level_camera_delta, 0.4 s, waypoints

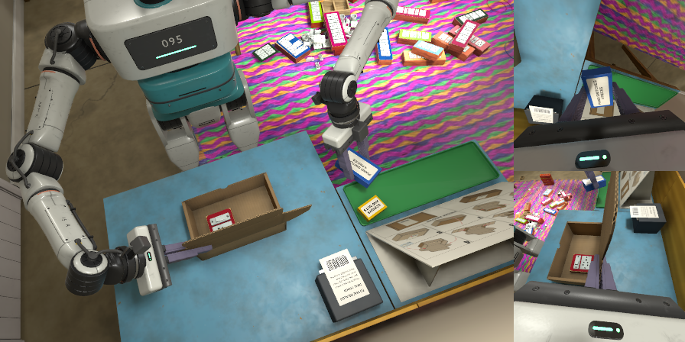R -190 755 187, 62 71 34, 32 16 -93, 3. L 193 796 403, 28 93 -25, 67 0 74, 59. Base. Camera 917, -8 89 45, 100 9 0

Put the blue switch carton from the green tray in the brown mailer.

R500501500500500500502 L353497474500553501498 B500500500
